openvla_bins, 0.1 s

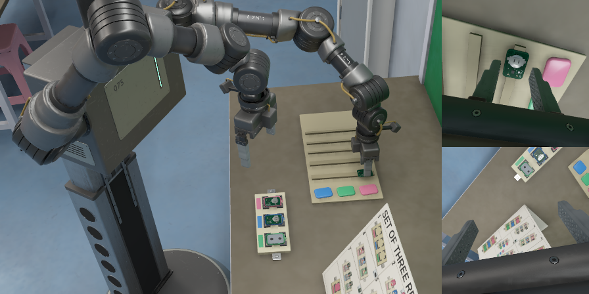R 87 -4 1358, 11 73 68, 52 -62 59, 110. L 438 59 1790, 11 73 68, 3 68 -73, 40. Camera 1349, -11 -73 -68

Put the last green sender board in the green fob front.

128 128 128 128 128 128 255 129 130 130 128 128 128 93
